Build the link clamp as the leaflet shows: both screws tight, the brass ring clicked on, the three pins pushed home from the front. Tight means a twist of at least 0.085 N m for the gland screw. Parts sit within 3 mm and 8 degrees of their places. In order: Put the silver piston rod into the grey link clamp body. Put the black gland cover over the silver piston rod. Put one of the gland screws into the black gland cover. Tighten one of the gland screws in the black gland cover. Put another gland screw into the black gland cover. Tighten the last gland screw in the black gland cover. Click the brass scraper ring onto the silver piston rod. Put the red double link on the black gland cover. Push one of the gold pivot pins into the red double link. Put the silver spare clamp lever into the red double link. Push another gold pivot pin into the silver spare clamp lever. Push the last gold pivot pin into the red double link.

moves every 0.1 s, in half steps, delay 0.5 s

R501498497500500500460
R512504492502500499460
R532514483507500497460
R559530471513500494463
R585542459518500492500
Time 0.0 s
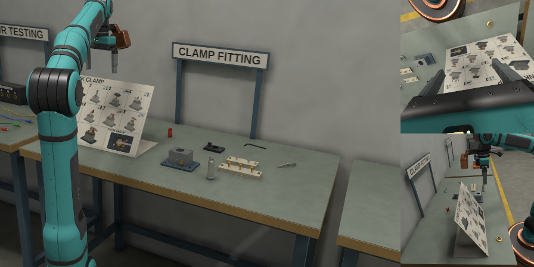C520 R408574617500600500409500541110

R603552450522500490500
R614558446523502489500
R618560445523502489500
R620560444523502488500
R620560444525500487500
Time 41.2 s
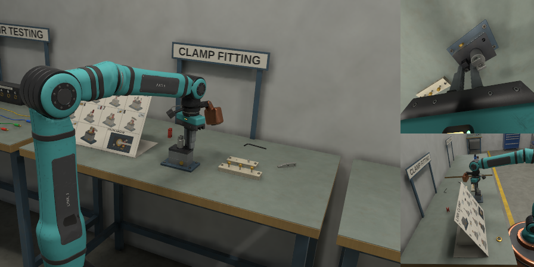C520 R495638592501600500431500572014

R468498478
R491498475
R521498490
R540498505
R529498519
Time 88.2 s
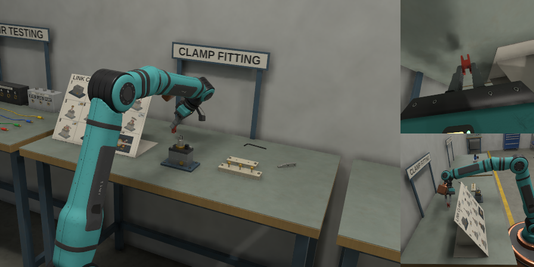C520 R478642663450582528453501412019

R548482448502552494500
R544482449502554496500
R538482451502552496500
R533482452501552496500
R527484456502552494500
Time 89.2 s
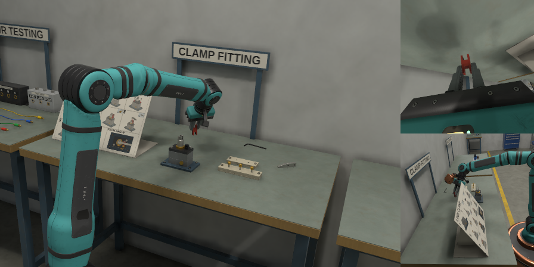C520 R500635642484582555407506464019

R504484461499552496500
R502486463499552496500
R497486463498552494500
R494488464498552494500
R494488463499552494500
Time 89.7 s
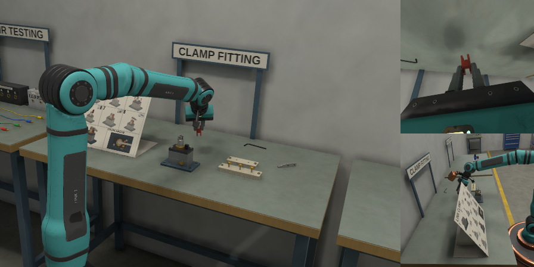C520 R504633634507582557400509500019

R494488462500554496500
R494488463499554496500
R493488462498552497500
R493488460497552497500
R493488461497552497500
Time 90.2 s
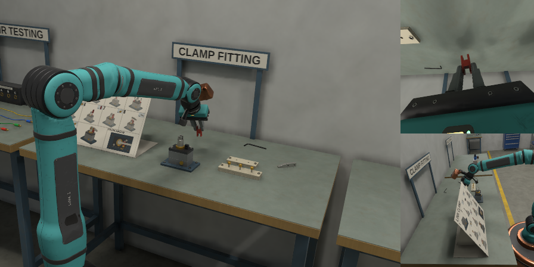C520 R504631626529582550407512535019

R492486460497554497500
R492486460497552498500
R490486459495552497500
R489488459496552496500
R489488459495554496500
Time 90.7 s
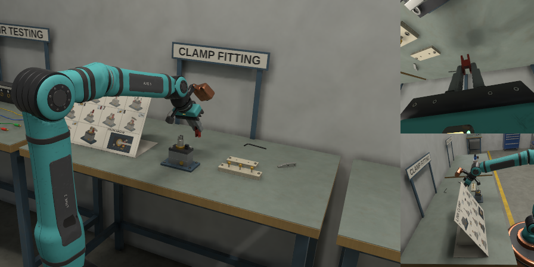C520 R504630620545581537424514563019

R489488458496554499500
R488488458496552499500
R487488459496552499500
R486490458494552499500
R485490460494554500500
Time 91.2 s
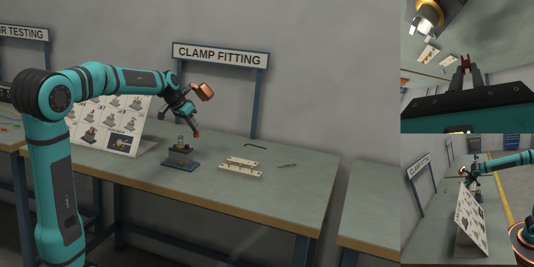C520 R502627611557581514454517587019

R486490459494554500500
R485488458494552501500
R484488458496552501500
R482490459497552503500
R483492464495550504500
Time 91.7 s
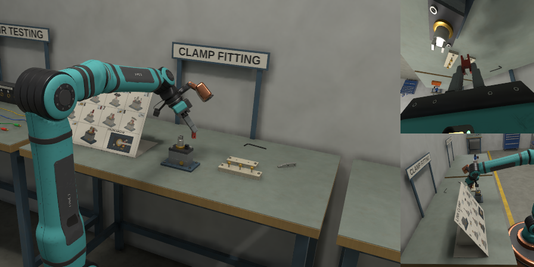C520 R500625603559580491489519598019

R486496467495544502500
R489508474496532502500
R491520482497522502500
R495520489
R497512495
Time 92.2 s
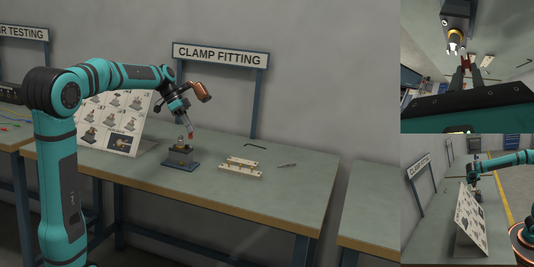C520 R497624596553580471521521596019

hold
hold
hold
R499502498
R499504498
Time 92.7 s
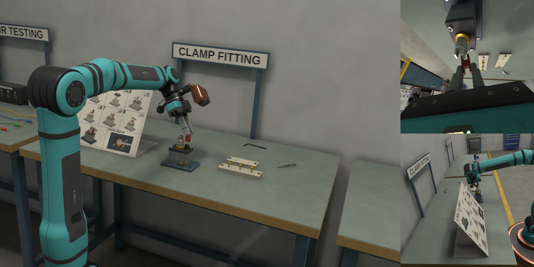C520 R495626591544580458541524588019

R499504498
R499504498
R496502495
R495500494
R495498494
R496498495502500499500
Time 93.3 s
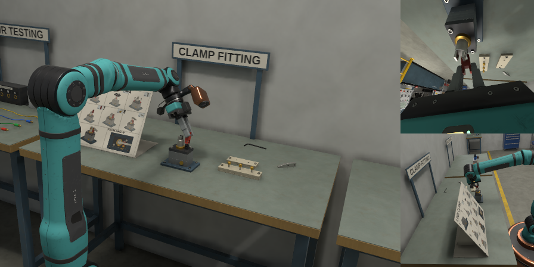C520 R495627591543580458541524588019

R497500492511500494500
R494502489522500489500
R494502489534500485500
R494502489535500484500
R495502494526500488500
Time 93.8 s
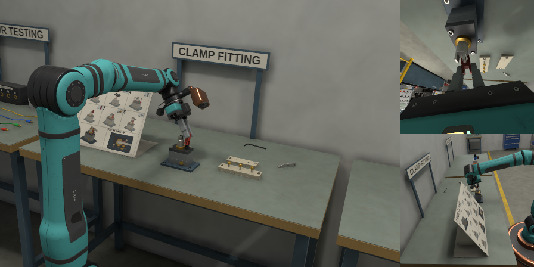C520 R495628591544580458541523588019

R496500495
hold
hold
hold
R499502498
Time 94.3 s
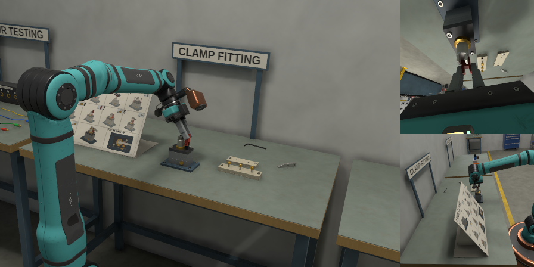C520 R494628590550582471542507590019

R499506498
R499510498
R499512498
hold
hold
hold
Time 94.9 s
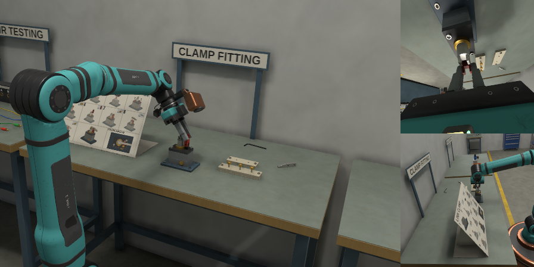C520 R494629589552582476542500591019

hold
hold
R499498498502500499510
hold
hold
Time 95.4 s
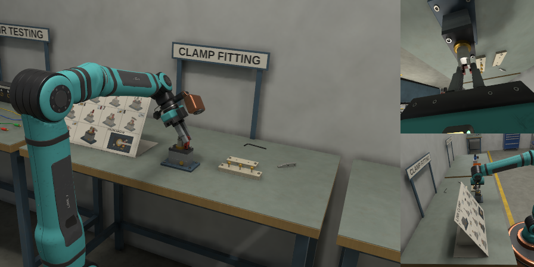C520 R494631589552582476542500591019

R499498498500500500500
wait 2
R497474500
R497448500
R500414503502496506500
R507398503505490511500
R521416502508482521500
R532448500512476528500
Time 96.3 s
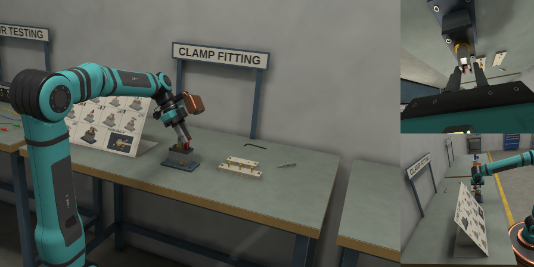C520 R494631589552582476542500591029

R542486499513472535500
R546512499512470537500
R546528497511470539500
R546536496510470539500
R547540494508470540500
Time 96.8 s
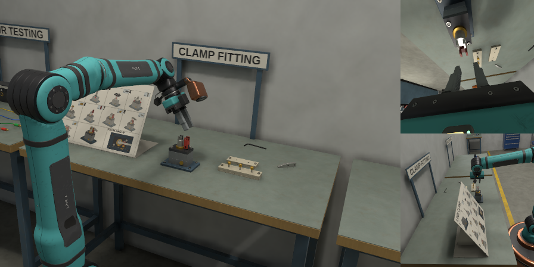C520 R495617590549585480538500592029

R548540494507470538500
R548542493504470538500
R545540493502470538500
R545540491500470540500
R546540490500470540500
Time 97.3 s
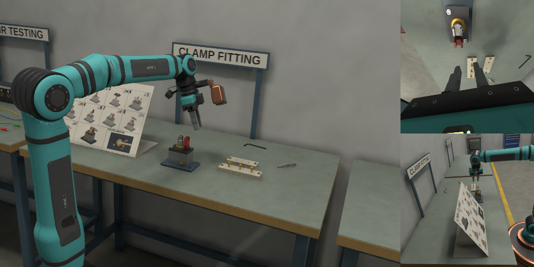C520 R504619590525597495517500599029

R546540489497470540500
R545540490495470540500
R546538488492470539500
R548538487492470539500
R547538488490470539500
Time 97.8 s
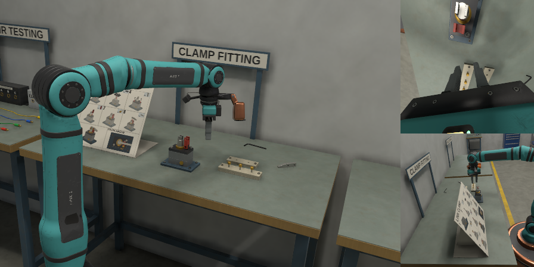C520 R514628589498600500496500600029

R547536486487470538500
R542534487488472536500
R539528487487474532500
R531522489489480524500
R521516492491486518500
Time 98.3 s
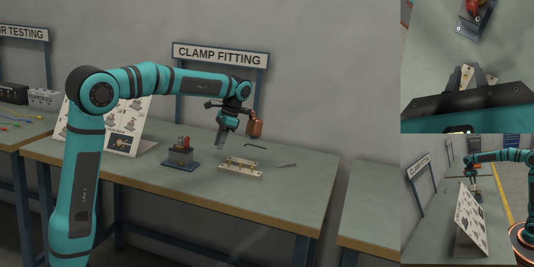C520 R524636587471595493475500597029

R511508495495492511500
hold
hold
hold
hold
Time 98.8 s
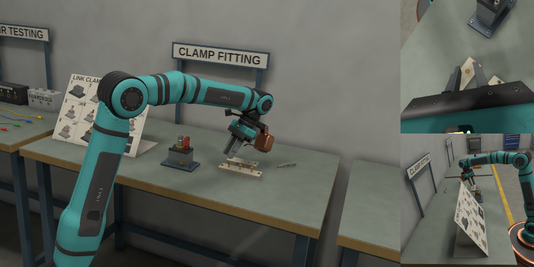C520 R532643585453586479458500591029

hold
R497498500
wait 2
R494510501
R494520501500498500500
R494526501
R497522500
hold
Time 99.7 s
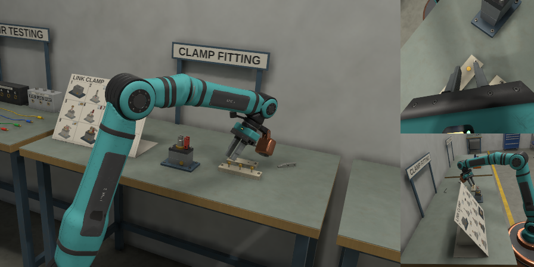C520 R533644584451584476456500590029

R498506499
hold
R498498499501500498471
hold
hold
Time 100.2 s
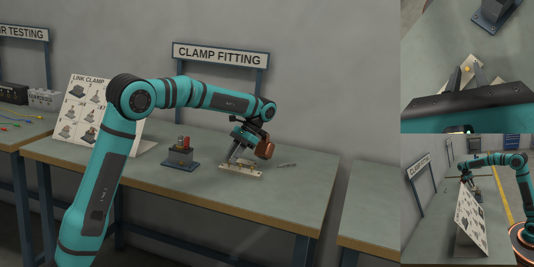C520 R533648585451584476455500589029

hold
hold
R497486500
R496472499
R496466499
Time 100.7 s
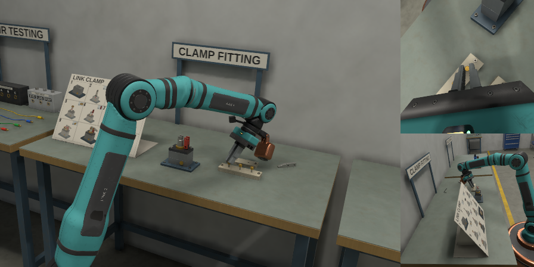C520 R533648585451584476455499589010

R497466498
R498476499
hold
hold
hold
hold
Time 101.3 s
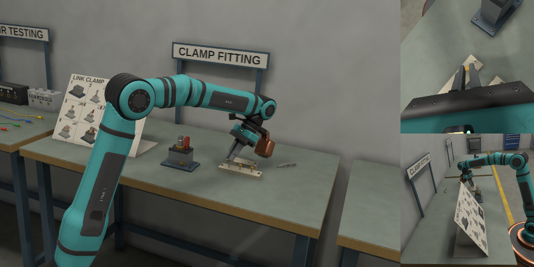C520 R533645585451584476455499589010

R492478497501498496500
R486460495504496491500
R475452494511490478500
R463460490517486468500
R456470489522482461500
R454474487525480458500
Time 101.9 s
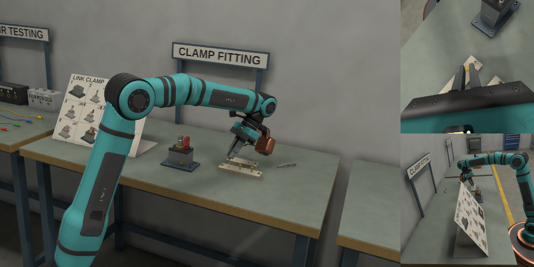C520 R533643585451584476455499589010

R453476489526478460500
R452476490528478458500
R450476488530480460500
R449476489530480460500
R451474490532480462500
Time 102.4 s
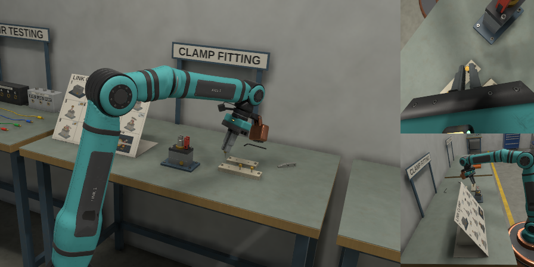C520 R527636583468593481448500585010

R450474491534480463500
R450472491534480463500
R448472492536480465500
R448470492536480465500
R447470493536480468500
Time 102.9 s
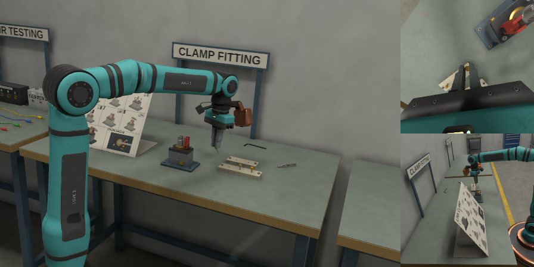C520 R517631581500600499435500576010

R447470493537480468500
R446468494538478470500
R446468493539478470500
R445470491540480472500
R445474493541480473500
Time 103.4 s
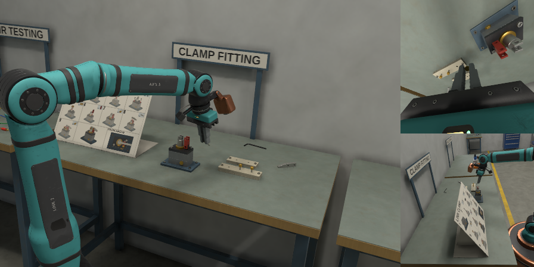C520 R507626580522594525425500566010

R445484493542480475500
R445504498543478475500
R449528499542480477500
R462558503535484482500
R477582504525490489500
